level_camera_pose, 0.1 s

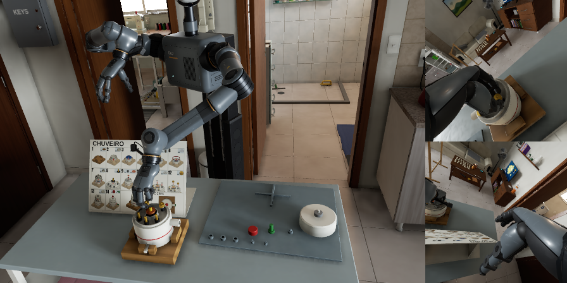R -409 426 1218, 0 100 0, -67 0 -75, 96, tips 17 -13 122, 29 106 123, 6 107 125, -18 107 121. L -298 718 912, -1 100 1, 31 -1 95, 15, tips 18 -31 123, 25 -62 124, 6 -64 125, -13 -41 58. Camera 1717, -4 48 88, 100 8 0
R398606554500600500433500425096t500500500i500500500m500500500r500500500 L426680478499600501531499595015t500500500i500500500m500500500r500500500

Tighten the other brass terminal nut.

R397607554500600500433500425096 L425680478500600500482500598016m500501500
